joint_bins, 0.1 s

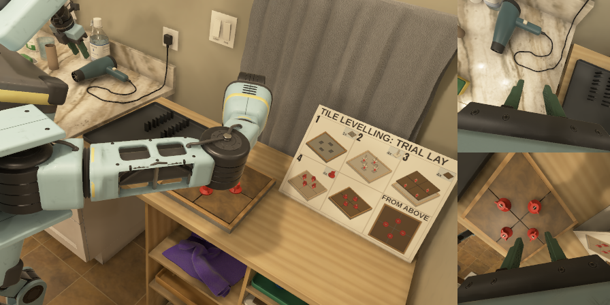R joints 108 33 -83 67 -95 93 -35, 618 -260 146, 0 0 -100, 93 -36 0, 44. L joints 93 70 -57 105 -111 88 45, 539 446 217, 41 11 -90, 26 -97 0, 40. Torso joints 442. Base. Camera -92 -742 752, 66 48 -59, 66 -74 13

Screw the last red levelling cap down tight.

125 119 126 116 127 123 85 103 128 128 128 128 128 128 128 92 128 128 128 128
